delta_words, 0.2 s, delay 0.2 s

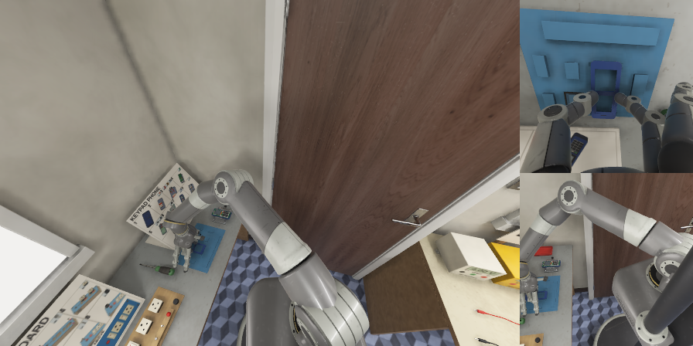R -369 960 384, 0 100 0, -25 0 -97, 27, tips 0 -26 176, 30 117 164, 0 24 179, -30 117 164. Base. Camera 999, 0 71 70, 100 0 0

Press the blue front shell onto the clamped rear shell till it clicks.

R right 1 up 8 tipaway 0 close 15t500505498i500492506m500491497r500494504 B500500500
